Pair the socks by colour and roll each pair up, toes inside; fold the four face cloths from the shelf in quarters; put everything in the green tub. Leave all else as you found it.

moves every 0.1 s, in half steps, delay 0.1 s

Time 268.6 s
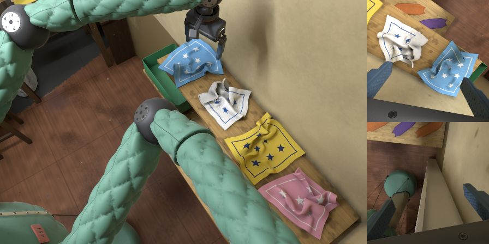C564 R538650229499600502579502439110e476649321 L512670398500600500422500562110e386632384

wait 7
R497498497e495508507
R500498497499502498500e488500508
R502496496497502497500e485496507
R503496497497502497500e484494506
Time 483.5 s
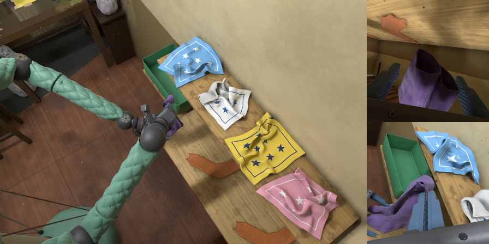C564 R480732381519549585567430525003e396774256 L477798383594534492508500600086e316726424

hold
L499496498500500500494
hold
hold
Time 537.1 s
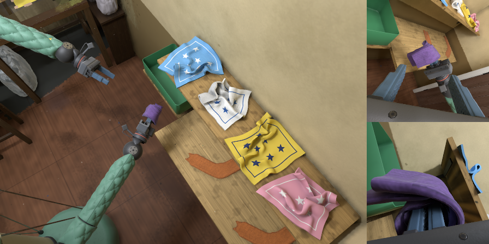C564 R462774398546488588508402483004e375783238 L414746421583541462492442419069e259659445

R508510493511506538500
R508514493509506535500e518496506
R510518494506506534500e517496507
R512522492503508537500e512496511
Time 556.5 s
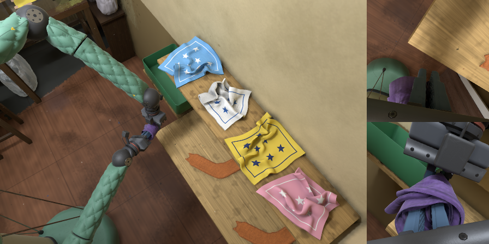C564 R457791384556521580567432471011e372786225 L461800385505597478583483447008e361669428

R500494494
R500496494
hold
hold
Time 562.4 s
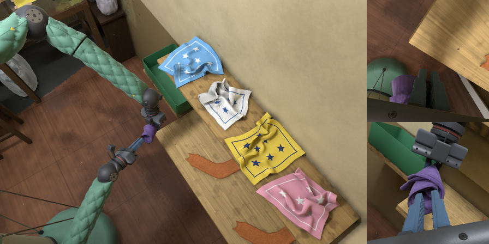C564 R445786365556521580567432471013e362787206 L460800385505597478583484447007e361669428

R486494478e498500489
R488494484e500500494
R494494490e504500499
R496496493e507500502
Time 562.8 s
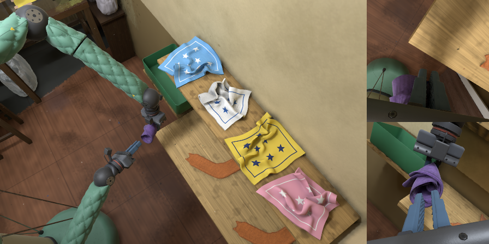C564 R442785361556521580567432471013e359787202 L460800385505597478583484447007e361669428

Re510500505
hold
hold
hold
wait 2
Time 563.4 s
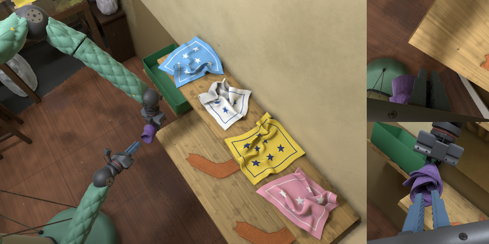C564 R442784361556521580567432471013e359787202 L460800385505597478583484447007e361669428

Re514508507 Le503512497
Re517516507 Le502514499
R500496497e519520507 Le500518500
Re519522507 L500494497e500518500
Re521526509 Le498520501
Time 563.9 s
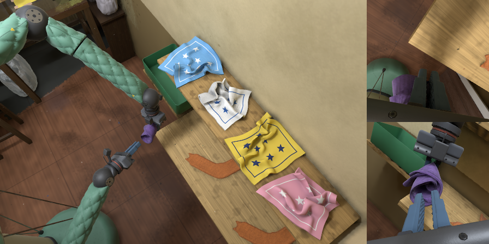C564 R442784361556521580567432471013e360789202 L460800385505597478583483447007e361670428

Re522532507 Le498522501
Re523534509 Le498522501
R499494498e525538510 Le498522501
Re525540510 Le497526503
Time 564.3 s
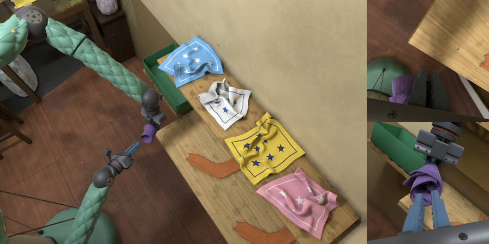C564 R442784361556521580567432471013e363796202 L460800385505597478583483447007e360672429

Re525540510 Le495526504
Re526540512 L499494498e497526503
Re526542512 Le497526503
Re525542513 Le497526503
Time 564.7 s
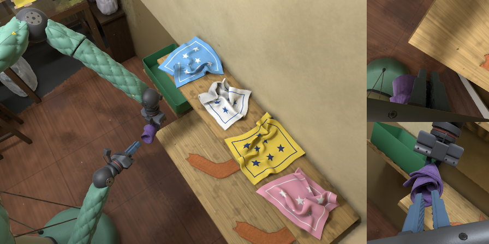C564 R442784361556521580567432471013e367806203 L460800385505597478583484447007e357676431

Re526542515 Le497528503
Re526544515 Le497530503
Re524542516 Le497530503
Re524540516 Le498530501
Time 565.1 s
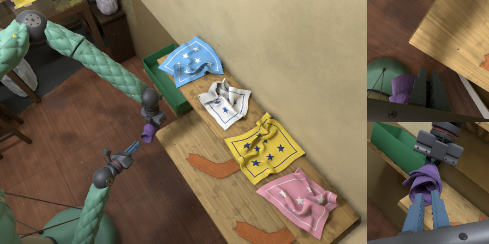C564 R442784361556521580567432471013e370813204 L460799385505597478583483447007e356678432

Re526540517 Le498528501
Re523540517 Le498528501
R497498497e524540519 L499498496e498530501
Re531540518 Le498530501
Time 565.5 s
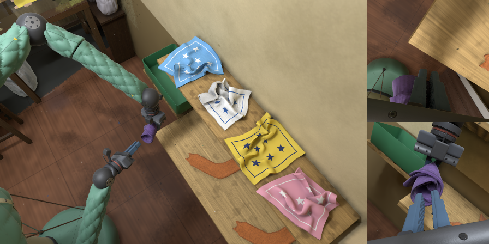C564 R442784361556521580567432471013e374824207 L460799385505597478583484447007e353683433

Re536532514 L500498497e500526500
Re536522508 Le502524499
R500498497e535516507 Le502520499
Re529512506
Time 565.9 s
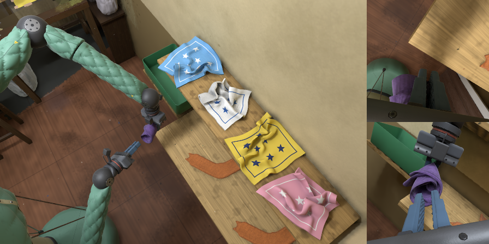C564 R442784361556521580567432471013e380829208 L460800385505597478583484447007e352686434

hold
R500498497e517504507 L499498498e506514498
Re515504505
hold
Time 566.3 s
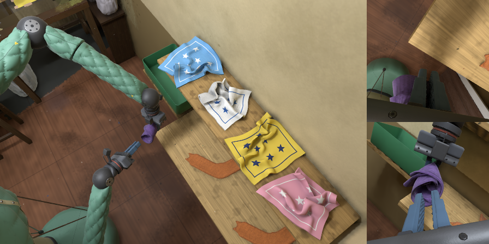C564 R442784361556521580567432471013e382831208 L460799385505597478583484447007e351687434

L500496497
hold
hold
hold
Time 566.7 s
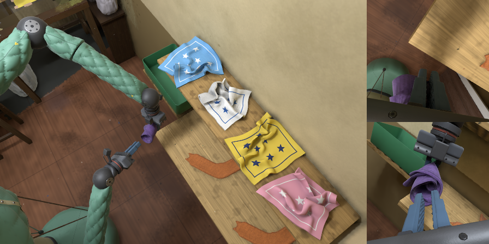C564 R442784361556521580567432471013e383831208 L460800385505597478583484447007e351687434

hold
hold
hold
hold
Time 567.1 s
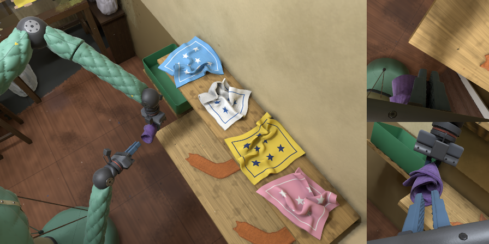C564 R442784361556521580567432471013e383831208 L460800385505597478583484447007e351687434

hold
hold
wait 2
L496496501499500498500
L492494507497502497500
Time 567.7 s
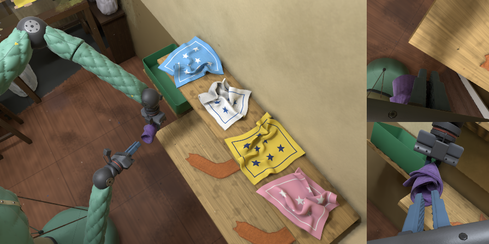C564 R442784361556521580567432471013e383831208 L460800385505597478583484447007e351687434

L486490515496502495500
L480486523493502495500
L472484529492502494500
L469484535491504492500
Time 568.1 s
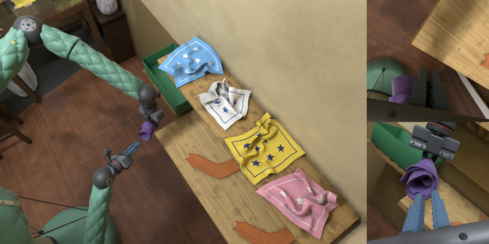C564 R442784361556521580567432471013e383831208 L457798389508596474582479447007e343689438

L467480539489504491500
L464478541488504492500
L463478545488506492500
L463478545488506489500e439524518
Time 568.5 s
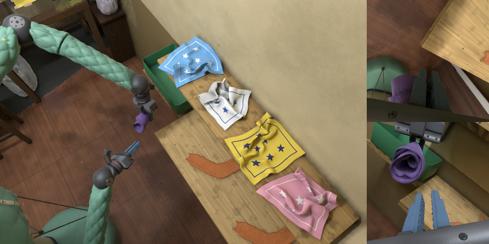C564 R442784361556521580567432471013e383831208 L450794398513593466579469446007e328692443

L464480547488504489500e442520516
L464478547488504489500
L465478546491506489500
L467482542492506488500
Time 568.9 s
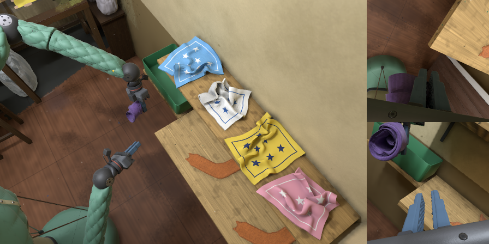C564 R442784361556521580567432471013e383830208 L443791407518589459574460447007e317694446

L474482543494506490500
L478482548494506490500
L483480554492506488500
L488480563494506487500
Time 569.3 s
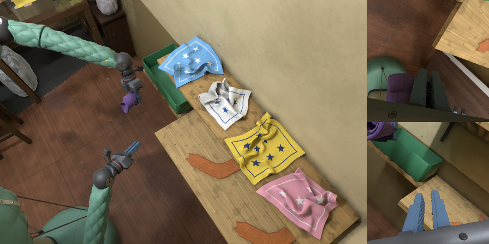C564 R442784361556521580567432471013e383830208 L438788418523585453568451446007e306697448

L495480568495508485500
L499480572495508485500
L506482571495508485500
L510480570497508487500e523516499
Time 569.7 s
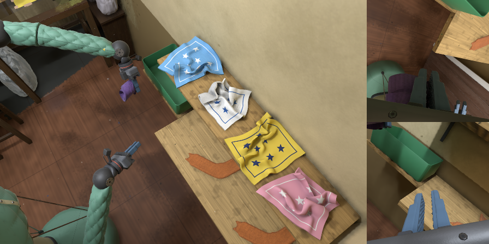C564 R442785361556521580567432471013e383830208 L436784434529580447559442444007e300702448

L515482566497506487500
L520484560498506489500
L525488550499506490500
L531492545498504491500
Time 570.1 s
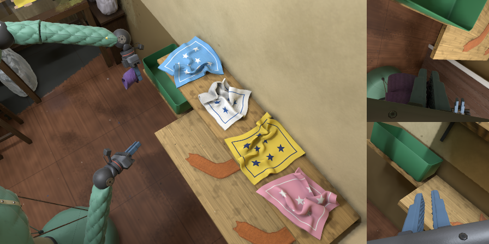C564 R442784361556521580567432471013e383832208 L440781449533576444551435443007e304705448

L535494538499504493500
L541496536500504494500
L548498538500502494500
L555500540500502494500
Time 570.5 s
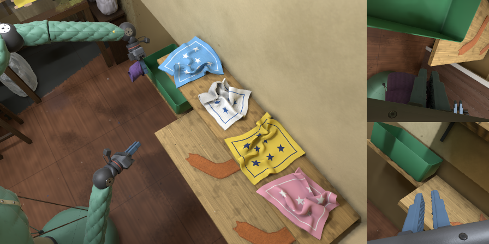C564 R442785361556521580567432471013e383832208 L447781457535574442546433442007e311707447

L559502541500502494500e600526475
L559500541500502494500e606522469
L558500540500500494500
L555502537502500496500
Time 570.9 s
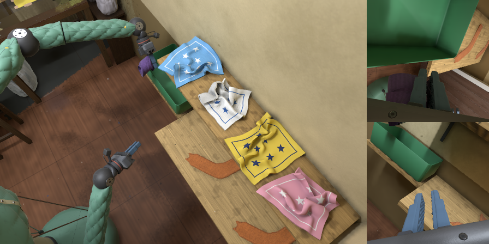C564 R442784361556521580567432471013e383831208 L459782466537572441542431442007e328711443

L547502530502502496500
L541500526
L527498519
L516496510502500499500
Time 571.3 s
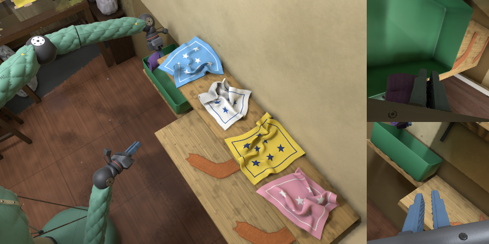C564 R442785361556521580567432471013e383831208 L470783474538571441540429441007e345715436

L504496502
hold
hold
L499494496
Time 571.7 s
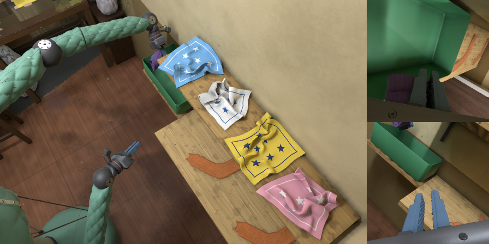C564 R442784361556521580567432471013e383831208 L472783475539571441539429441007e350716434

hold
hold
hold
hold
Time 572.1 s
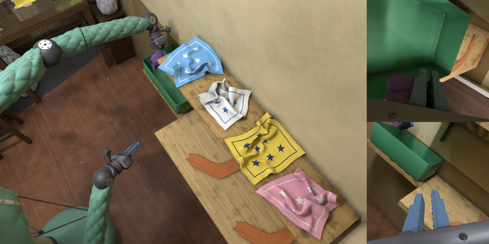C564 R442785361556521580567432471013e383831208 L472783475539571441539429441007e351716433

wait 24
L496496495
L493496495 B501499500
L490496495 B503498500
L488494495 B505497500
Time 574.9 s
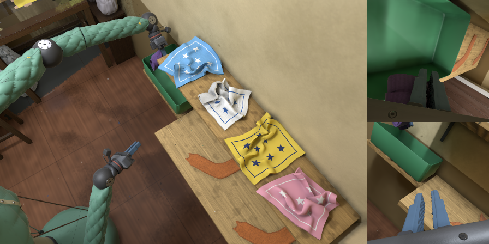C564 R442784361556521580567432471013e383831208 L472783475539571441539429441007e350716434

L485496495 B506496500
L482496494 B508495499
L476496494 B509495499
L474494494 B510494500
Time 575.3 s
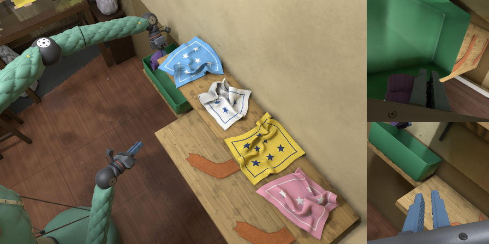C564 R445785361556521580567432471013e386831208 L472783475539571441539429441007e349715436

L470494496 B511493500
L468494496 B513492500
L469496495 B513492500
L466496495 B514492500
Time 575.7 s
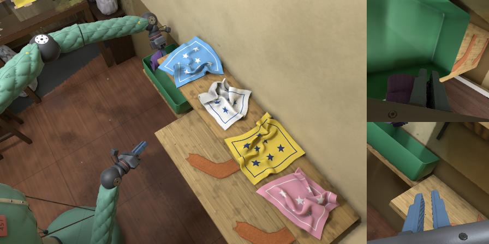C564 R450784361556521580567432471013e391831208 L472783475539571441539429441007e347714439

L465494493 B514492500
L465494496 B515491500
L465496496 B514491500
L466496495 B514492500
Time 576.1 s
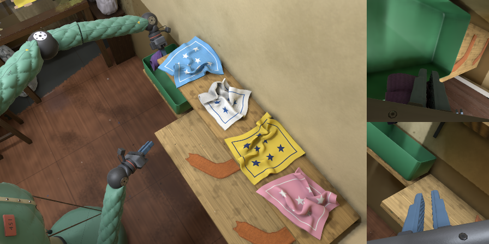C564 R458784361556521580567432471013e400831209 L472783475539571441539430441007e345713443

L466494495 B514492500
L469494495 B513492500
L470496496 B512493500
L475496495e497502500 B511494500
